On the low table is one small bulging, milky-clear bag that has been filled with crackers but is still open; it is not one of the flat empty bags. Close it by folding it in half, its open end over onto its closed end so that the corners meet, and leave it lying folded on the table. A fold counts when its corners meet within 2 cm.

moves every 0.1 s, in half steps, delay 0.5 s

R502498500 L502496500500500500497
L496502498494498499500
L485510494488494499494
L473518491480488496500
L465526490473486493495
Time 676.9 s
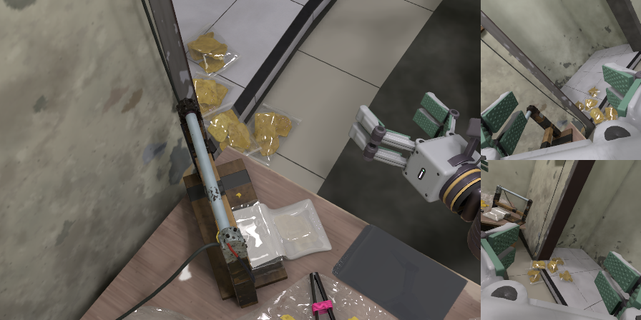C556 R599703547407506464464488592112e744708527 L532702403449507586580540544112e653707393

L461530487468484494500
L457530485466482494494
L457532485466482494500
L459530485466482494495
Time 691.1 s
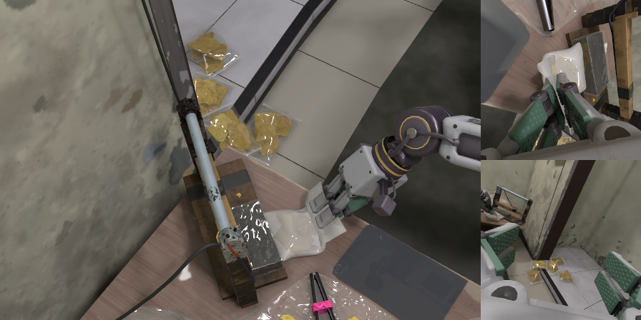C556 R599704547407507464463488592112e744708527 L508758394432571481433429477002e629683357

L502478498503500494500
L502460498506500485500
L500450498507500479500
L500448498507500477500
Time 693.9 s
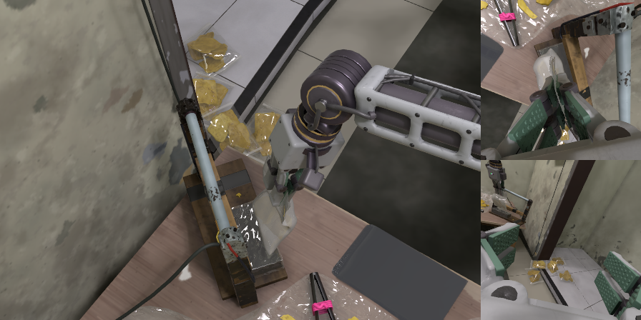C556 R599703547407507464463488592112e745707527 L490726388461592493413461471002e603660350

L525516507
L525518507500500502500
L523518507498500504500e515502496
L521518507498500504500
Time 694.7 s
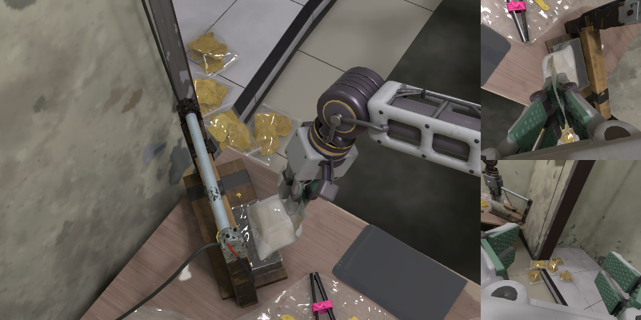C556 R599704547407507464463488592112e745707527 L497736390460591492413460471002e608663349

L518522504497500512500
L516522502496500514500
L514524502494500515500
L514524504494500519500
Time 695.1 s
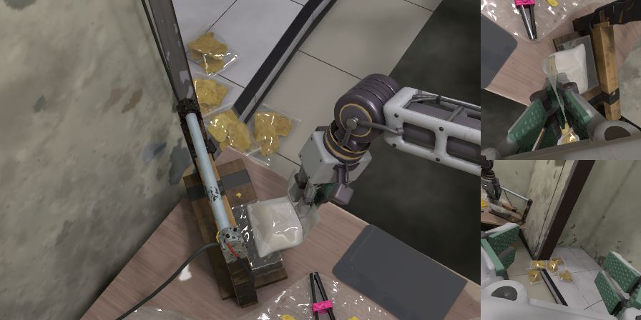C556 R599703547407507464463488592112e744707527 L500742391457590491415456471002e611665349

L512522503494500519500
L508512503497500512500
hold
hold
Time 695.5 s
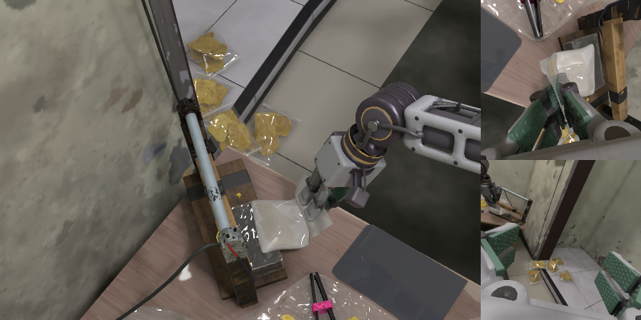C556 R599703547407507464463488592112e744707527 L504747392449585488419448473002e617669350

hold
L500504502497500506500
L499512508497500510500
L499514510496500514500
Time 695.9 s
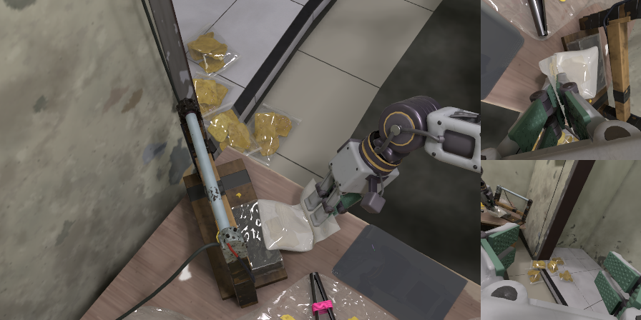C556 R599703547407507464463488592112e744708527 L506752392440579486425439475002e622674351

L499514510494500515500
L501516508494498515500
L501516508494498517500
L499514506494500519500
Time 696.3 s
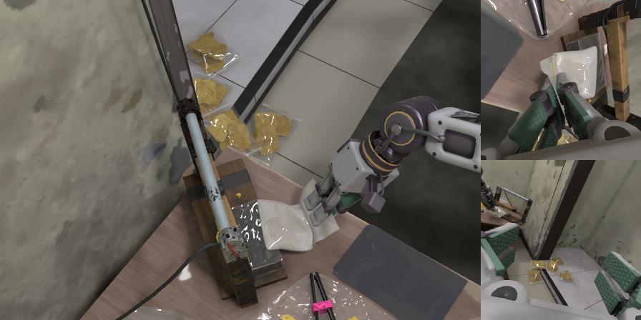C556 R599703547407507464463488592112e744708527 L506753393439577485426437476002e622676353

L502516502494500519500e523532525
L500516502494498519500
L500516502494498517500
hold
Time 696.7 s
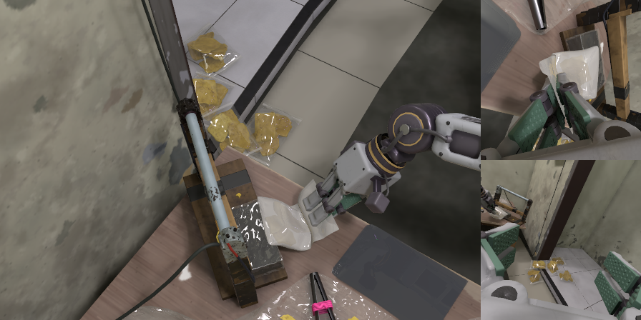C556 R599704547407507464463488592112e744708527 L505757395431570481434429478002e627683357

L502500500498500504500
hold
hold
hold
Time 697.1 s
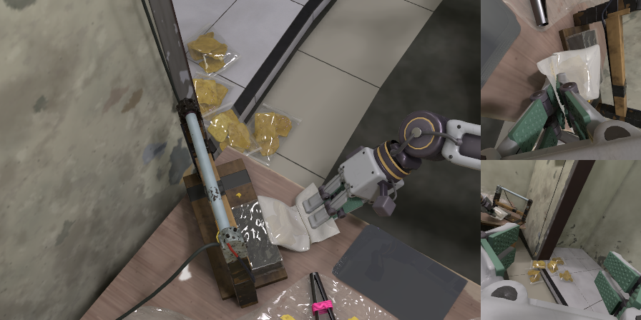C556 R599704547407507464463488592112e744708527 L505761396422559478444419481002e632690364

L506496503498498500500
L509496505498496500500
L511496507496494502500
L509496507496494502500
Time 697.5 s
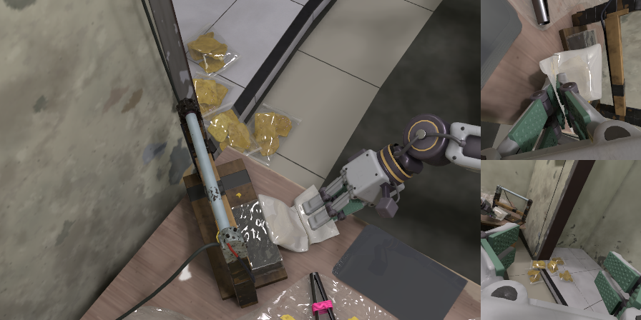C556 R599703547407507464463488592112e744708527 L505762396420556477447417482002e633691364

L509498507496494502500
L509496507
L507498505498498500500
hold
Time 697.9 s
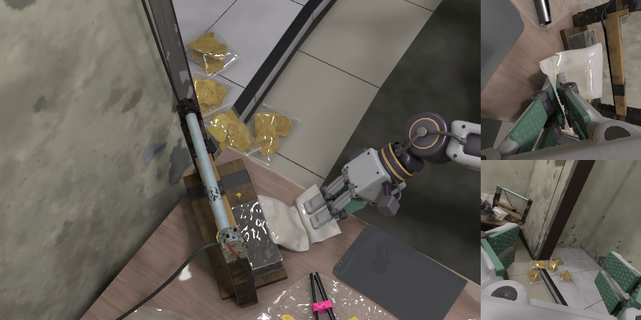C556 R599704547407507464463488592112e744708527 L506762396421556475447417482002e634692366

hold
hold
L496500498497498508500
L492506497494496515500
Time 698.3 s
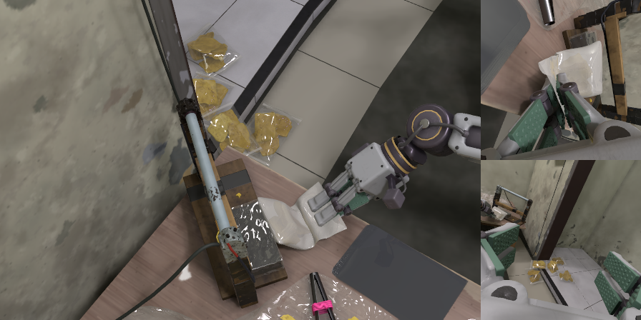C556 R599704547407507464463488592112e744708527 L508762398422555471448416482002e635694368

L490508497492498515500
L488504497495498511500
L487500494
L485498494500500502500
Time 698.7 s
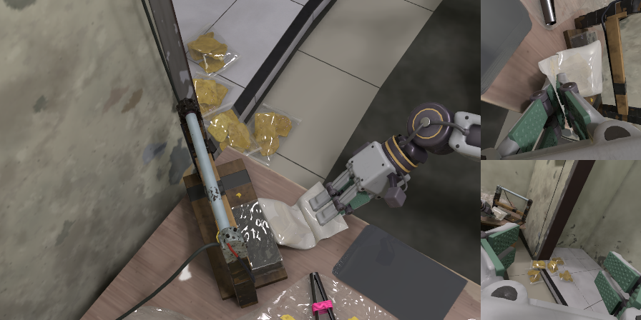C556 R599703547407507464463488592112e744708527 L508762398422554470448416483002e635695369

L485496494
L487496494
L492494497
hold
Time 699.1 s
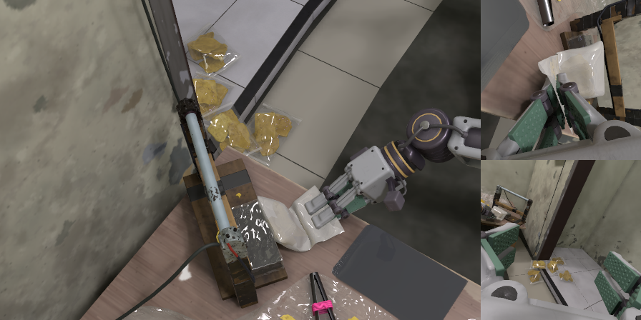C556 R599704547407507464463488592112e744708527 L506765397418546466457411485002e635699373

hold
hold
L498490500500500500512
L496486500
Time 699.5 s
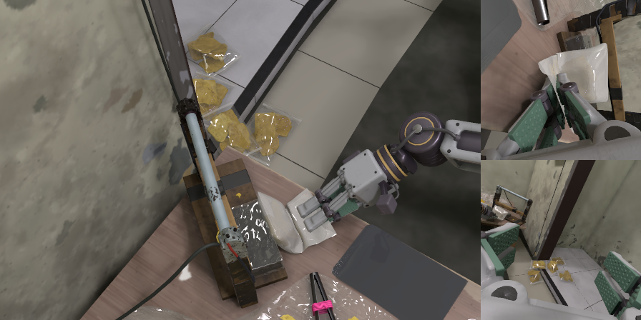C556 R599704547407507464463488592112e744708527 L502765396417545466457411485002e633699373

L500488500
L508496501
L523494509500500498500
L541486515502500496508
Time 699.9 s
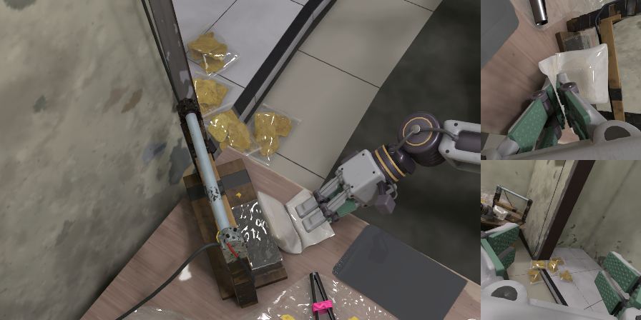C556 R599704547407507464463488592112e744708527 L502764396418546466457411485002e633698373

L550470518507502489500
L546456518512502481520
L523448511515502476500e500468464
L498446502513502471536e483478474
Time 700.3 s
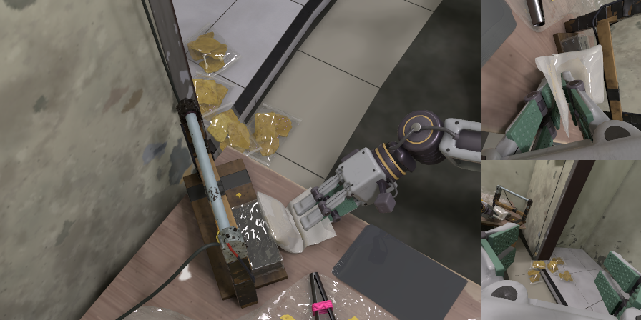C556 R599704547407507464463488592112e744708527 L504763397418546466456411485014e634698372

L475452493512500469500e454480476
L461458489510500467540e430476476
L450470484510500467528
L446484481512500469532
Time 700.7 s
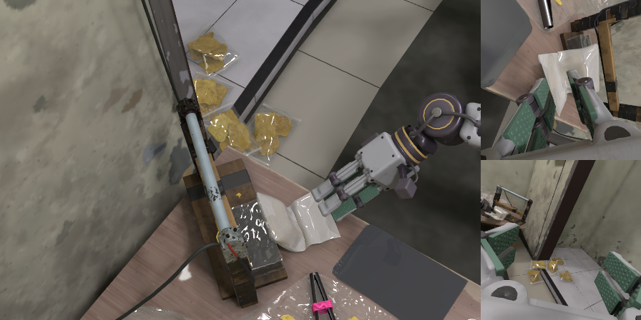C556 R599703547407507464463488592112e744708527 L512755399424558471446419479041e638692366

L450496482511500475500
L457502487508500483500
L477504493503500490500
hold
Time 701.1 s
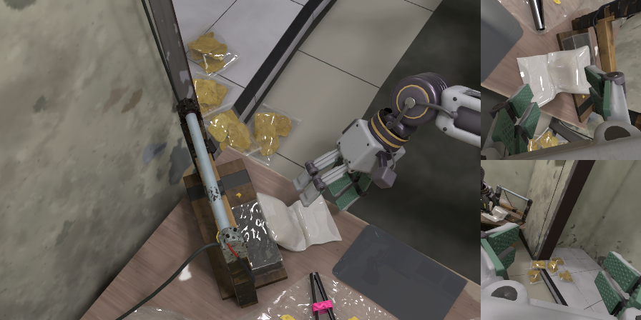C556 R599703547407507464463488592112e744708527 L505747397440577477428436473092e626687361

hold
hold
hold
L500496500
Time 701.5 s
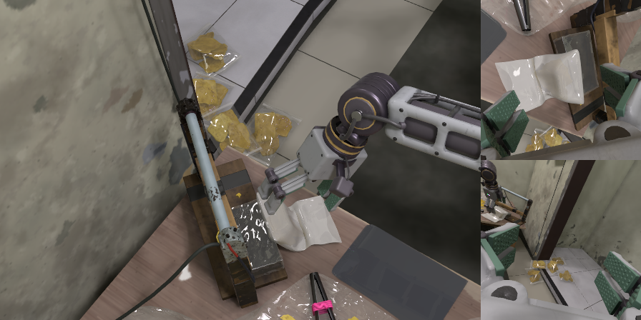C556 R599704547407507464463488592112e745708527 L496748395452586482420449470108e613685362

hold
L500494500
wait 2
L500496500
hold
L498502498502504498500
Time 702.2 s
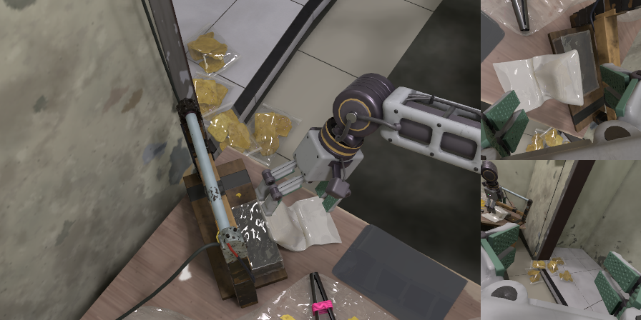C556 R599704547407507464463488592112e745708527 L496748395452586482420448470108e613685362

L493514495502512496500
L487524492502516496503
L487530492500516496500
L491532495500514496500
L494532497500510498500
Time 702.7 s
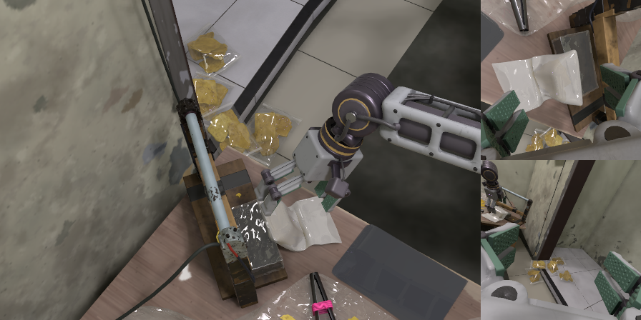C556 R599704547407507464463488592112e745708527 L495749394452586482419449471108e613685362

L498530498
L502528500
L502520500
L502510502
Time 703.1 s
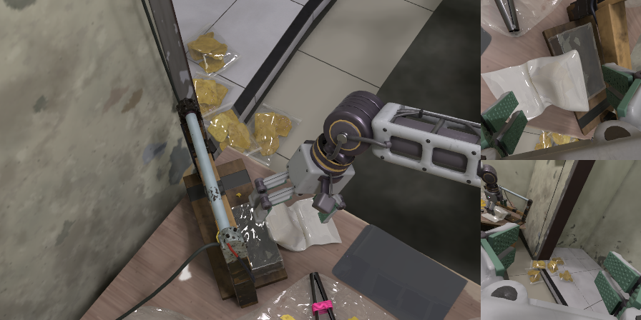C556 R599704547407507464463488592112e745708527 L492755393453588488415452480111e610683361

hold
hold
hold
L512494501499498510485
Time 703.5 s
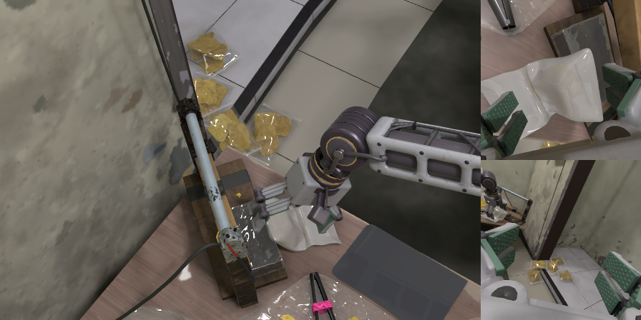C556 R599704547407507464463488592112e745708527 L492762393454588489414452481111e609685363

L522492505495498522474
L526490505495500528500
L524492505495500528490
L522492505494500530490
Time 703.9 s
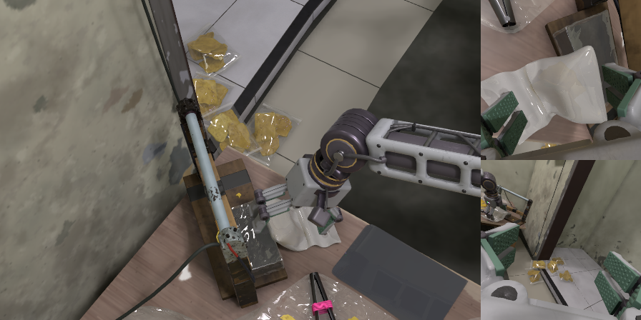C556 R599704547407507464463488592112e745708527 L492762393454588490414453481111e609685363

L522496505492500529490
L522498505492500529490
L518496504494498530490
L520500504495498528490
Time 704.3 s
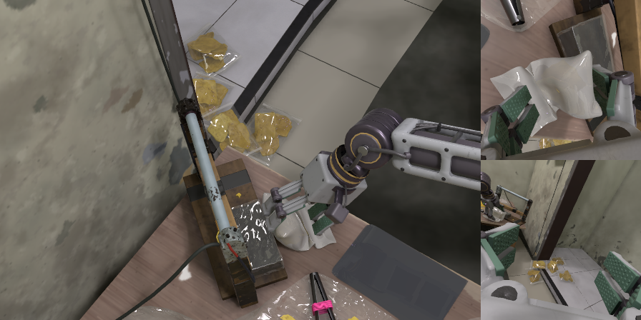C556 R599703547407507464463488592112e745708527 L496761394440579487423438483085e620688363

L520500504495500526490
L512498501496500518490
L506498501497500508490
L502498500500500502490
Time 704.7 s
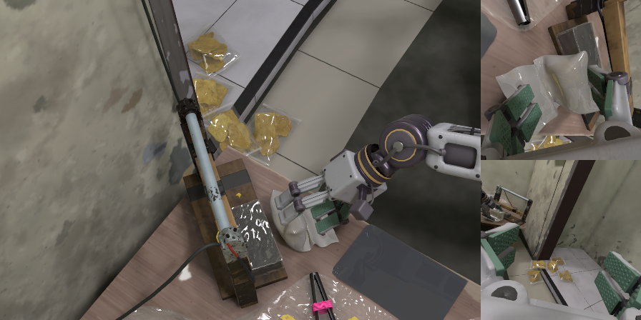C556 R599703547407507464463488592112e744708527 L500760395425564483438423486081e633694368

L502496500500500500493
hold
L500496500
hold
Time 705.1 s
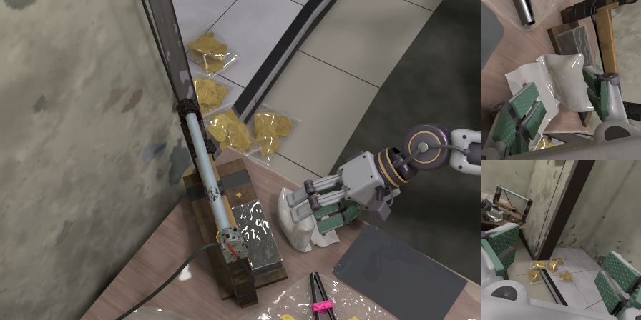C556 R599704547407507464463488592112e744708527 L503761395418554482447416489061e641699374

hold
L506498501499500506497
L510500501499500512492
L512500501498498514500
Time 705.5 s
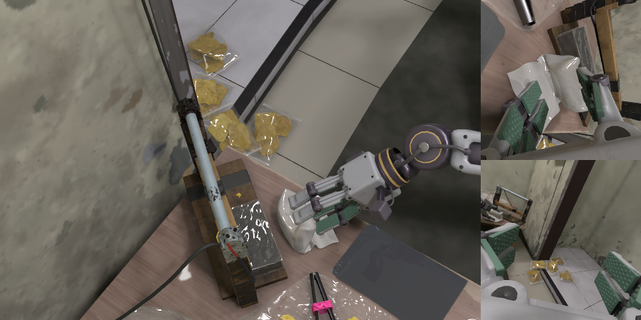C556 R599703547407507464463488592112e744708527 L503760395418554482447416489055e641699374

L512498503497498510496
L514500504497500506500
L512500501
L508500501
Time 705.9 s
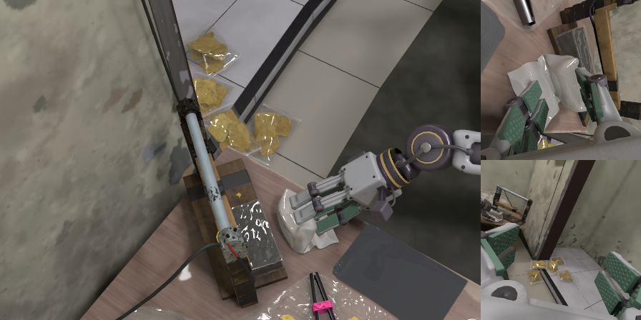C556 R599704547407507464463488592112e744708527 L504761395416551482450414489047e644700377

hold
hold
hold
hold
